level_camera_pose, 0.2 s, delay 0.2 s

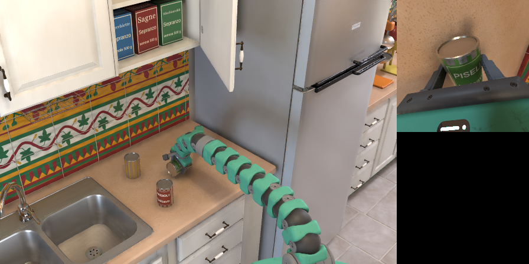R -103 1325 1802, -18 89 42, -60 -44 67, 73. Camera 1377, 0 53 85, 100 0 0
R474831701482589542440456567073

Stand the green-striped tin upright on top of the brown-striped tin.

R472815689464591523445460573063
